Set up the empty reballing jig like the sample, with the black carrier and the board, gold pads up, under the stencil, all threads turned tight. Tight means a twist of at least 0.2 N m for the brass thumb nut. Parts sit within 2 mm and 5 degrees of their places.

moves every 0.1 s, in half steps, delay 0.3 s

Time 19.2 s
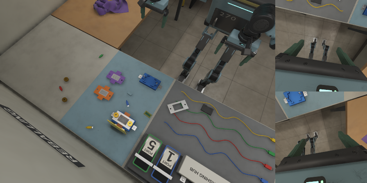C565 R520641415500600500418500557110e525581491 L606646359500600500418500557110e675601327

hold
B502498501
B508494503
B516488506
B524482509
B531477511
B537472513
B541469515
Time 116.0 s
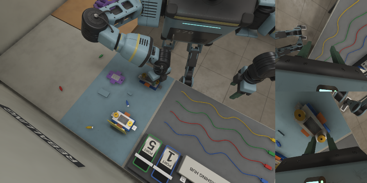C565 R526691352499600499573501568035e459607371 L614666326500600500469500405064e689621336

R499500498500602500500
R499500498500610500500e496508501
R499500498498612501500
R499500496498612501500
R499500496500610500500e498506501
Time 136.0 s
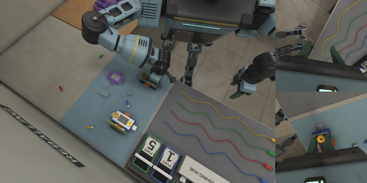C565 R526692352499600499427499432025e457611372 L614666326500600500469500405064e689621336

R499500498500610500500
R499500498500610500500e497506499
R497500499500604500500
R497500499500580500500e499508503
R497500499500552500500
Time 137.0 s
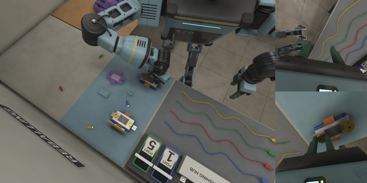C565 R526692352500600500436500577025e457613372 L614666326500600500469500405064e689621336

hold
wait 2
R500500500500504500500
R500500500500522500500
R500500500500544500500
R500500500500556500500
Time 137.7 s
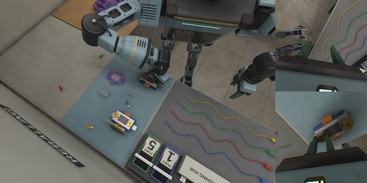C565 R526692352499600500439500579025e456613372 L614666326500600500469500405064e689621336

R502500499500554500500e499508503
R502500499500534500500
hold
hold
hold
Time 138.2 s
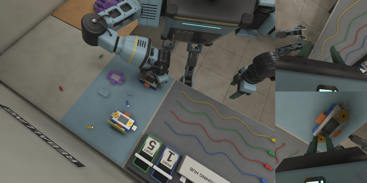C565 R526692352499600500474500596026e456614372 L614666326500600500469500405064e689621336

R499500498500500500510
hold
R500500500
hold
hold
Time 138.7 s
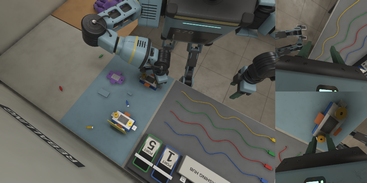C565 R526692352499600500476500597036e456614372 L614666326500600500469500405064e689621336

hold
R500488500
R498472501
R494452502500494500500
R488438502500486500500
R480438505500476500500
R470444506500468500500e474484539
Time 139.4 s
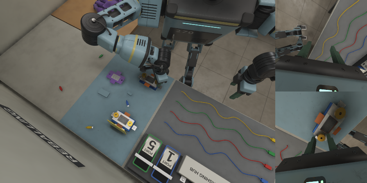C565 R526688352499600500475500597036e455610374 L614666326500600500469500405064e689621336

R462452507500464500500
R457458509502464499500
R452460509502464499500
R450464509500464500500
R455470510500466500500
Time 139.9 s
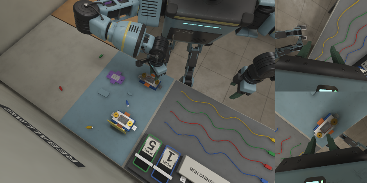C565 R518672353500600499450500587036e448605385 L614666326500600500469500405064e689621336

R460474508500472500500
R470480504500482500500
R480486503501492502500
hold
R498500501500500500500
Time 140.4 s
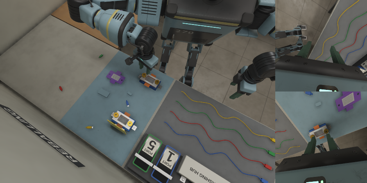C565 R506663356501600500427501568036e441604399 L614666326500600500469500405064e689621336

hold
hold
R500500500
hold
hold
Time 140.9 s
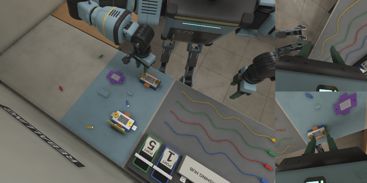C565 R504662356500600500425500567036e441604400 L614666326500600500469500405064e689621336

hold
hold
hold
hold
hold
